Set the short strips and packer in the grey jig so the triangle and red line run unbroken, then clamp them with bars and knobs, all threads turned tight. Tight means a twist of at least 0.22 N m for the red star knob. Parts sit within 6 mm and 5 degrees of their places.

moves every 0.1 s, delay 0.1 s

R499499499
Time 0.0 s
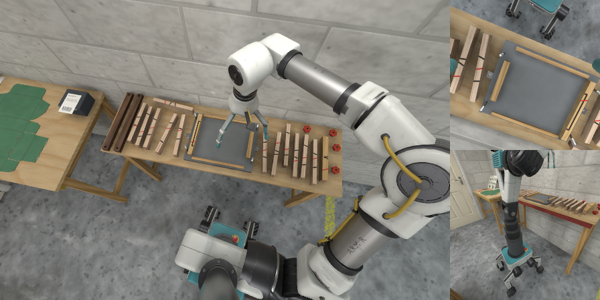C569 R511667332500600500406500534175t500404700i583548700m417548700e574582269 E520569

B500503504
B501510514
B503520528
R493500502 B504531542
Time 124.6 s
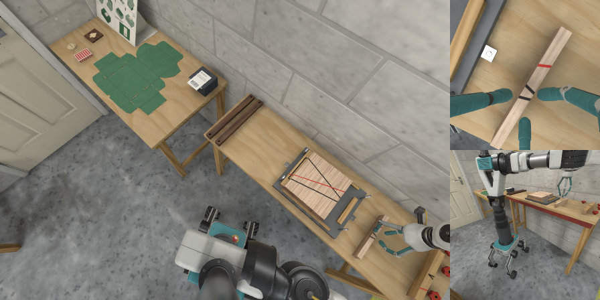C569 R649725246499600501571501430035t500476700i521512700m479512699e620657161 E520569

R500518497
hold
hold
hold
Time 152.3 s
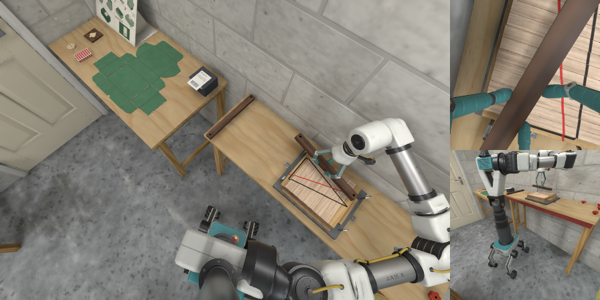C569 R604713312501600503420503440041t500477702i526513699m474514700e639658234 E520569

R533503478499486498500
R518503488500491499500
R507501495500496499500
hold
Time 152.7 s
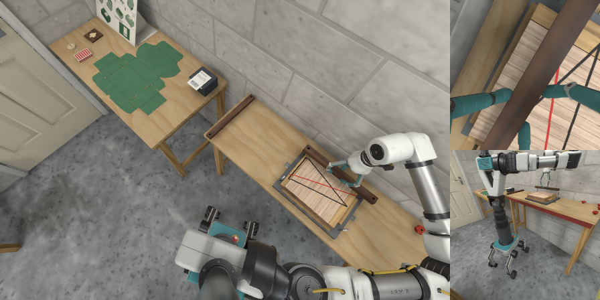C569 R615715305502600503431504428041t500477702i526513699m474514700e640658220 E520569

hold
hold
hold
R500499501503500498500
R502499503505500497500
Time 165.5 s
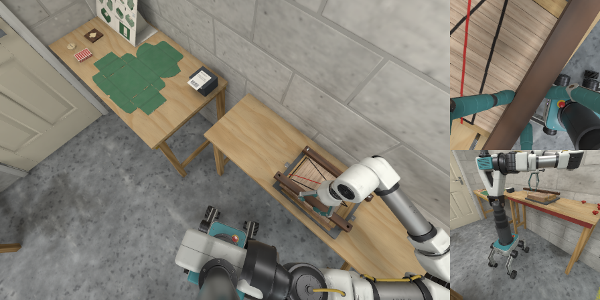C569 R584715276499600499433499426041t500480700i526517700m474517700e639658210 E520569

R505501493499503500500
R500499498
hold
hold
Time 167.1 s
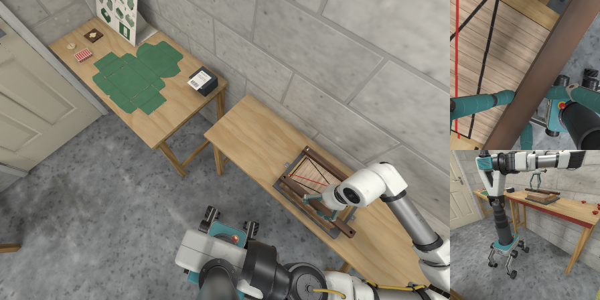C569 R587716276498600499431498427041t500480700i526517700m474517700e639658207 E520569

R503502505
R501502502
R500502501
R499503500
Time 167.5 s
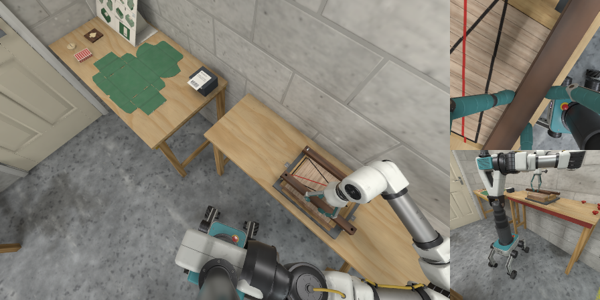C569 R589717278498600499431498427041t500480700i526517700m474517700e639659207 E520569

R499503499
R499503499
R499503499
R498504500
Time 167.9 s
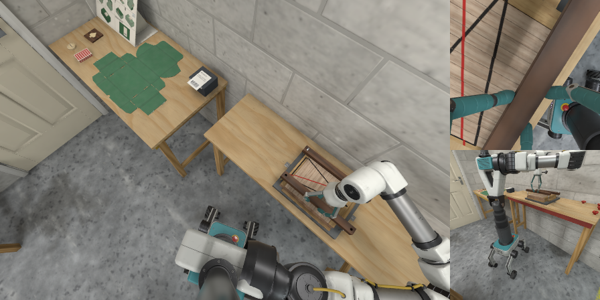C569 R589718278498600499431498427041t500480700i526517700m474517700e639659207 E520569

R498505500
hold
hold
hold
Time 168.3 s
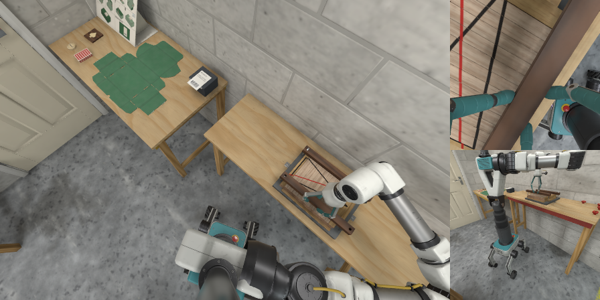C569 R589720278498600499431498427041t500480700i526517700m474517700e639659207 E520569

hold
R499504499
R499510499500500499500
R498513499
R498512500501500499500
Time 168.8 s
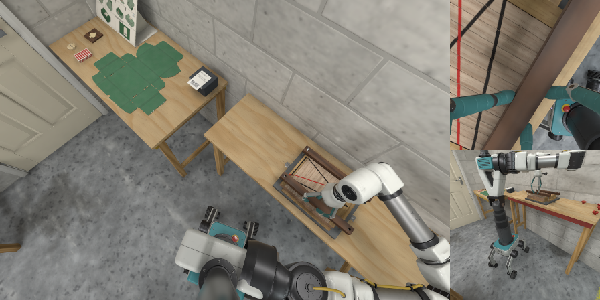C569 R589722278499600499431498427041t500480700i526517700m474517700e639659206 E520569

R498509500
R499506499
R499503499
hold
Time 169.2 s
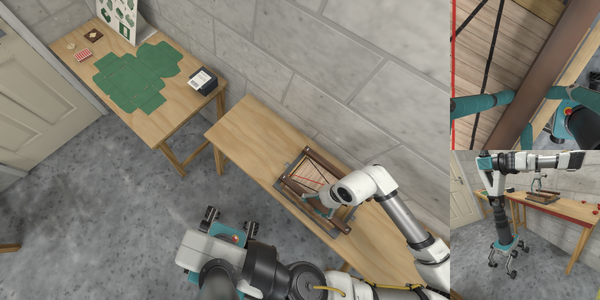C569 R589726278499600500431499427041t500480700i526517700m474517700e639660206 E520569

hold
Rt500522493i499498500m500498500
Rt500508498i500499500m500499500
Rt500499500i500499500m500499500
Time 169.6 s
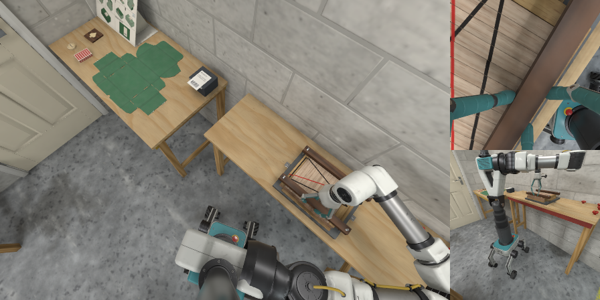C569 R589726278499600500431500427042t500482700i526520700m474520700e639660206 E520569

R498499499t500497500i501497500m499498500
R498498499t500497500i502498500m498498500
R499496500t500498500i503499500m497499500
R499493500t500493500i506501500m494501500
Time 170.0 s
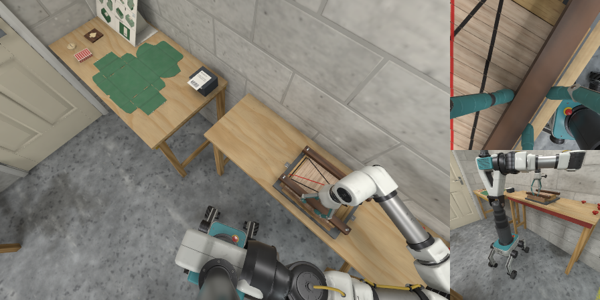C569 R589726278499600500431499427046t500478700i527519700m473519701e639660206 E520569

R499490499t500488499i507502499m494501499
R502482496500499500500t500492499i505501499m496500499
R509476491500496500500i501499499m500499499
R523479480500490500500t500501500i497498500m503498500
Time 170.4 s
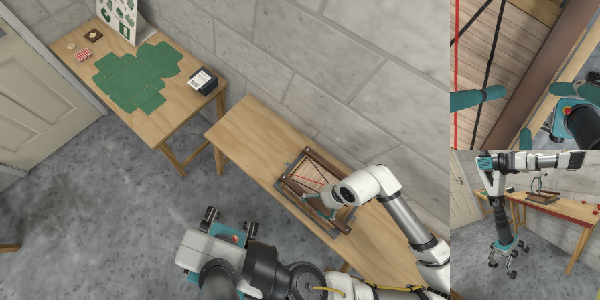C569 R590721277499600500432499426061t500467699i534520699m467519700e639659204 E520569

R537487469500484500500i496497500m504497500
R548494460500480500500i496497500m504497500e478487426
R552497457500479499500i496498500m503498500e473491424
R552499457500478499500
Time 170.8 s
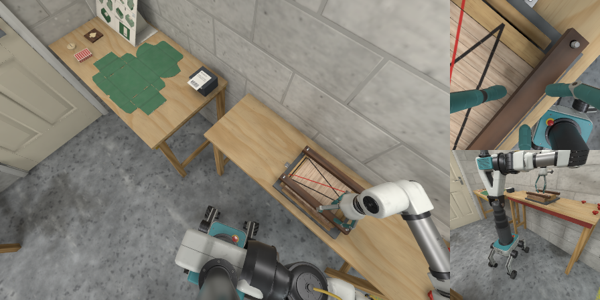C569 R606718265499600500450499414052t500468700i529517699m472516700e633655181 E520569

R551499457500478499500
R551499457500478499500
R552499457500478499500
R552499457500477499500e471497462
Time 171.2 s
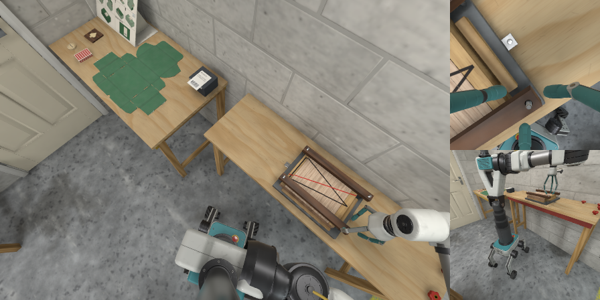C569 R624718250499600500474500403051t500468700i527516699m472516700e621652162 E520569

R552498457500477499500e474499469
R552498457500477499500e477501474
R551499457500478499500e481501480
R551499457500478499500
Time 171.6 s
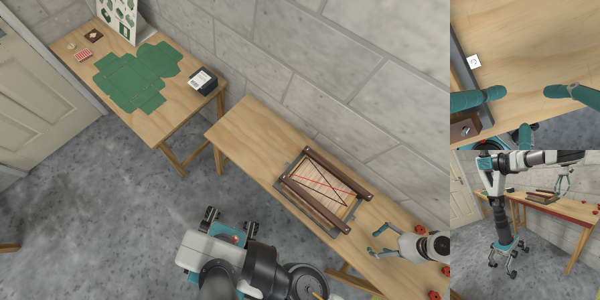C569 R643718235499600500501500400051t500468700i527516699m472516700e613652152 E520569

R551498458500478499500
R552498457500478499500e492500492
R552499457500478499500e496502496
R552499457500478499500e500502500
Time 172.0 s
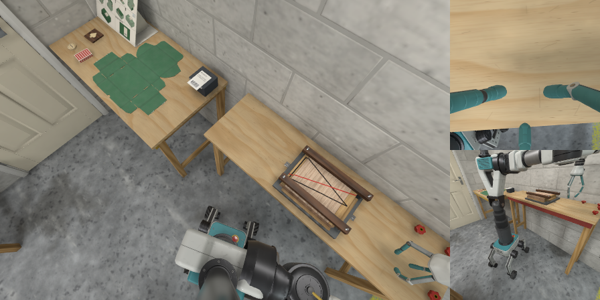C569 R659718223499600500524500403051t500468700i527516699m472516700e609652149 E520569

R552499457500477499500e503501503
R551498458499477499500e507501507
R551499458499478499500e509501509
R550502459500479499500e512501512
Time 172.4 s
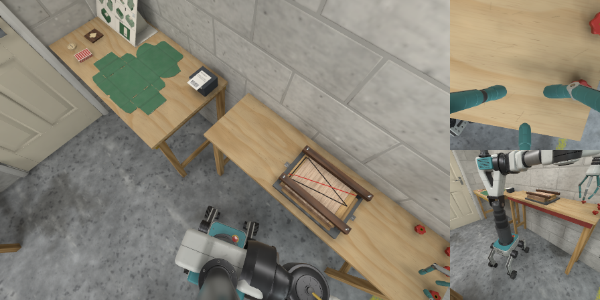C569 R680718205499600500552501415051t500468700i527516699m472516700e610652150 E520569

R547509462500480499500e515503515
R535522471500484499500e513506513
R522534481499490498500e509509509
R509537491499495498500e505509505
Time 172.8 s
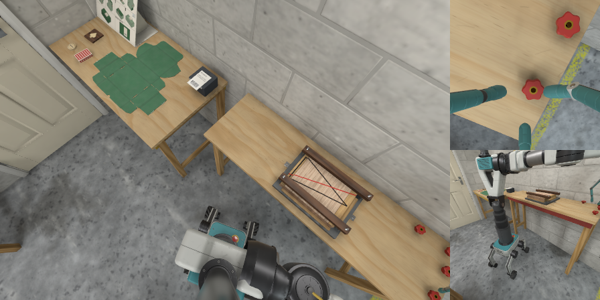C569 R694725194499600501568501427051t500468700i527516699m472516700e614653153 E520569

R502533497e503510503
R499521500
hold
R498502500500500500500
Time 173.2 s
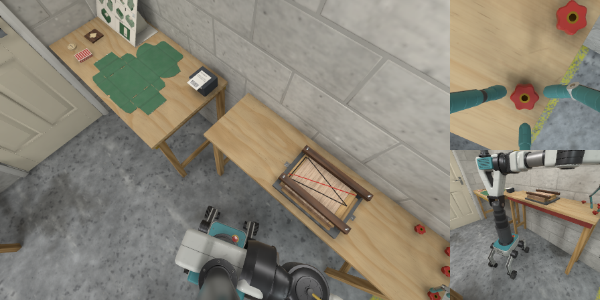C569 R695735194500600500569500428051t500468700i527516699m472516700e614656154 E520569

hold
hold
R498504500t500503500i498499500m503499500
R498509500t500504499i495497499m505497499
R498513500t500515496i481489495m519489494
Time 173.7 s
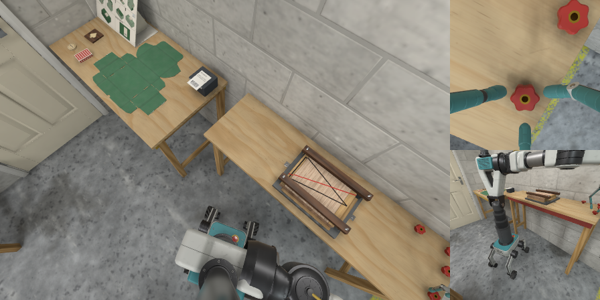C569 R695736194500600500569500428048t500470700i526516699m474515700e614656154 E520569

R499512500t500502500i498499500m503498500
R499508500t500496502i505503502m495503502
Rt500493502i509505503m491506503
Rt500497501m495503502
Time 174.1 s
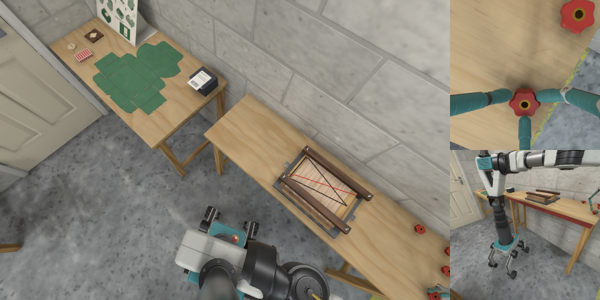C569 R695739194500600500569500428037t500474699i521513699m480512698e615656154 E520569

Rt500499500i501500500m499501500
Rt500501500i499499500
Rm501499500
hold
R499493500t500496500i503502500m497502500
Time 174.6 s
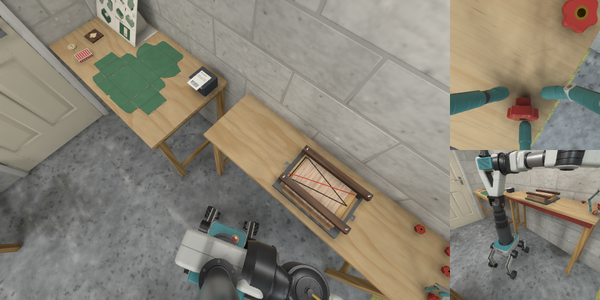C569 R695740194500600500569500428044t500472700i525514700m475514700e614657154 E520569

R498483500
R498477501500501500500m497502500
R498477504500504500500
R499487505500505500500
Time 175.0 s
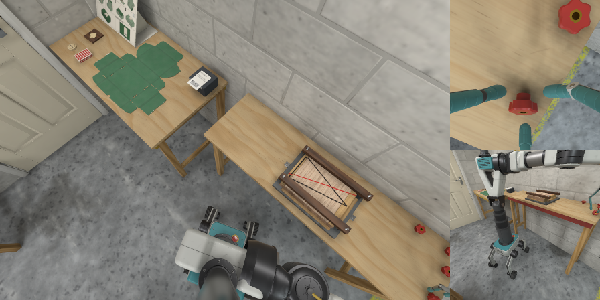C569 R695735194500600500569500427051t500467700i528516700m472516700e614655153 E520569

R500501505500505500500
R500509505500504500500
R500509506e506507507
R501505508e507507508
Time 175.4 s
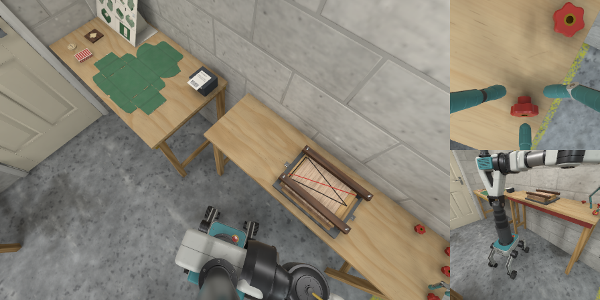C569 R695735196500600500564500423052t500467700i528516700m472516700e614655154 E520569

R502502509
R502500509
R502499508
R501498508
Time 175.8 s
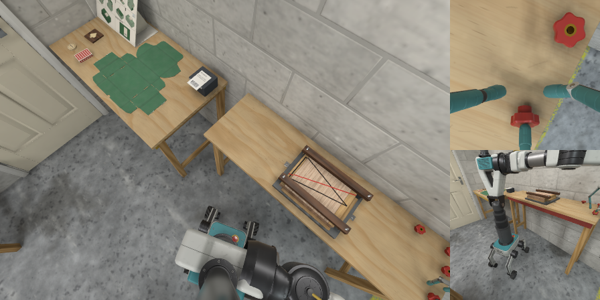C569 R696736199500600500564500423052t500467700i528516700m472516700e616656156 E520569

R501497508
R501494507
R500487504
R499485501
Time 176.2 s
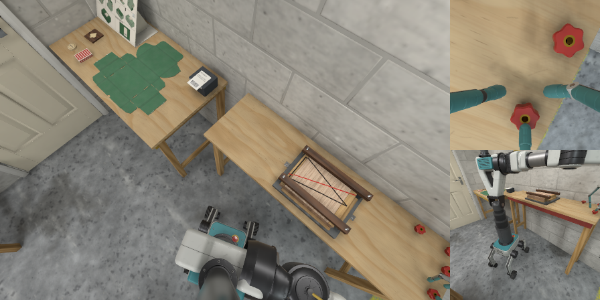C569 R697735201500600500564500423052t500467700i528516700m472516700e618656158 E520569

hold
hold
hold
hold
R498485500
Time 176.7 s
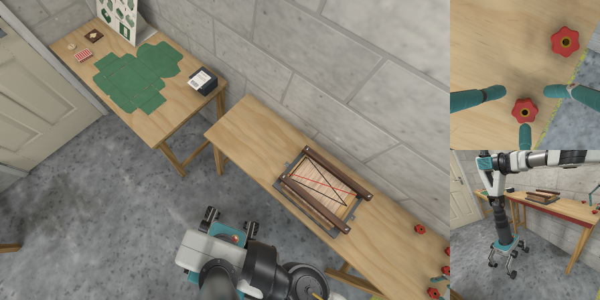C569 R697733201500600500564500423052t500467700i528516700m472516700e618655158 E520569

R499472500
R498458500e504496505
R498453499e505496506
R497457495
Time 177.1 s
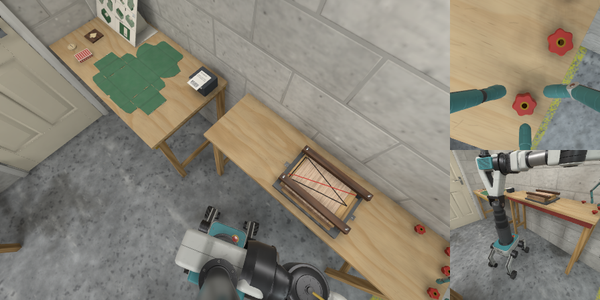C569 R697725201500600500564500423052t500467700i528516700m472516700e617654158 E520569

R497467490
R497481490
hold
R498497499
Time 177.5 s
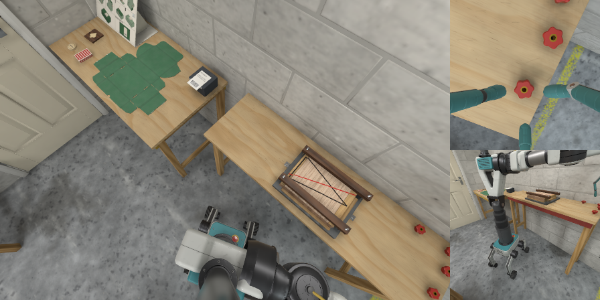C569 R697712199500600500564500423052t500467700i528516700m472516700e617652157 E520569

hold
hold
R497508498500497500500
R497518496500495500500
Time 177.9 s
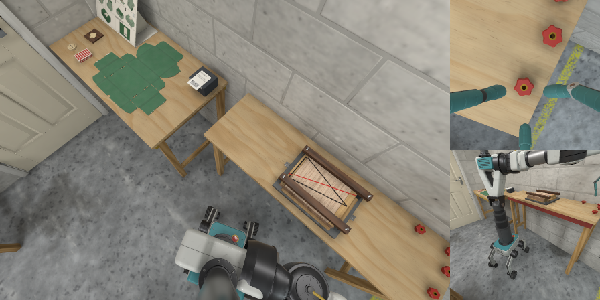C569 R697712199500600500564500423052t500467700i528516700m472516700e617652157 E520569

R496529494500492500500
R495534494500491500500e498510497
R495535494500492500500e499512498
R496534496500494500500
